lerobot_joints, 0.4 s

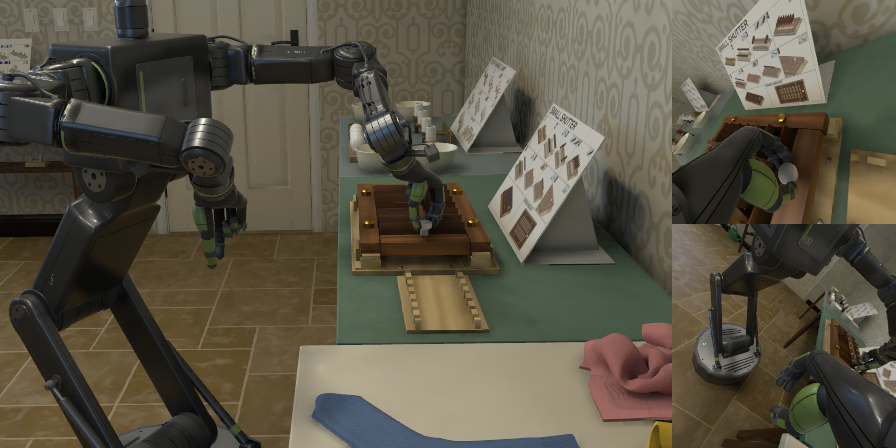R joints 98 58 -107 87 -48 85 81, 424 -280 151, 0 0 -100, -54 84 0, 26, tips 15 26 124, 23 68 126, 7 67 125, -10 41 66, -21 39 60. L joints 91 26 -110 81 66 -95 132, 558 226 85, 0 -1 -100, -27 -96 1, 22, tips 14 -27 124, 24 -64 125, 6 -65 125, -11 -43 56, -22 -42 51. Torso joints 430. Base. Camera 1230 -1243 588, -49 82 -30, 86 51 -2
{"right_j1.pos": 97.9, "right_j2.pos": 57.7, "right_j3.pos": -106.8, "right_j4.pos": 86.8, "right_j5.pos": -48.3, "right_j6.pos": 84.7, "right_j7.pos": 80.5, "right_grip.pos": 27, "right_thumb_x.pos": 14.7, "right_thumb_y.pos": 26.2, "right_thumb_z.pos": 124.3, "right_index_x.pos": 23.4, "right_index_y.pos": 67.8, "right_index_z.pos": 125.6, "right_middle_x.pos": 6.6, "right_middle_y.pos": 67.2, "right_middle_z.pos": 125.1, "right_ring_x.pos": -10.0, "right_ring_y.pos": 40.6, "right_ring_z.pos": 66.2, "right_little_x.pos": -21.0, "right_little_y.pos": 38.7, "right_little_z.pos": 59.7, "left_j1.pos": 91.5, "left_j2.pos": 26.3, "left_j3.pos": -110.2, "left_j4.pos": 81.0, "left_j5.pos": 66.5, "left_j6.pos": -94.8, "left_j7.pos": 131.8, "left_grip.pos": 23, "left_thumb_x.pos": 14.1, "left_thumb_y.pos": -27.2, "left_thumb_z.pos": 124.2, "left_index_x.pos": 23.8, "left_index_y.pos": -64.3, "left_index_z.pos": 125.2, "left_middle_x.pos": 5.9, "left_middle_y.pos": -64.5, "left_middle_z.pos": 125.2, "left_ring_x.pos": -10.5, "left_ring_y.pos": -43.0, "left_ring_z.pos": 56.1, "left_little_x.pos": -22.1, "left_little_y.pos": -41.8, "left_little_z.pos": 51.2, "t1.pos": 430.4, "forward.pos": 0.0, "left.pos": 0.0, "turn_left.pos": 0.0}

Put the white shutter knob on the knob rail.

{"right_j1.pos": 97.9, "right_j2.pos": 57.7, "right_j3.pos": -106.8, "right_j4.pos": 86.8, "right_j5.pos": -48.3, "right_j6.pos": 84.7, "right_j7.pos": 80.5, "right_grip.pos": 27, "right_thumb_x.pos": 14.9, "right_thumb_y.pos": 26.1, "right_thumb_z.pos": 124.3, "right_index_x.pos": 23.4, "right_index_y.pos": 67.7, "right_index_z.pos": 125.6, "right_middle_x.pos": 6.6, "right_middle_y.pos": 66.6, "right_middle_z.pos": 125.2, "right_ring_x.pos": -10.0, "right_ring_y.pos": 40.6, "right_ring_z.pos": 65.7, "right_little_x.pos": -20.7, "right_little_y.pos": 38.6, "right_little_z.pos": 59.7, "left_j1.pos": 91.0, "left_j2.pos": 26.2, "left_j3.pos": -110.3, "left_j4.pos": 80.7, "left_j5.pos": 66.2, "left_j6.pos": -94.5, "left_j7.pos": 131.9, "left_grip.pos": 8, "left_thumb_x.pos": 14.9, "left_thumb_y.pos": -41.2, "left_thumb_z.pos": 120.8, "left_index_x.pos": 22.7, "left_index_y.pos": -57.5, "left_index_z.pos": 123.3, "left_middle_x.pos": 5.8, "left_middle_y.pos": -57.6, "left_middle_z.pos": 122.4, "left_ring_x.pos": -10.8, "left_ring_y.pos": -43.3, "left_ring_z.pos": 56.0, "left_little_x.pos": -21.8, "left_little_y.pos": -41.8, "left_little_z.pos": 51.2, "t1.pos": 430.4, "forward.pos": -0.1, "left.pos": -0.1, "turn_left.pos": 0.0}
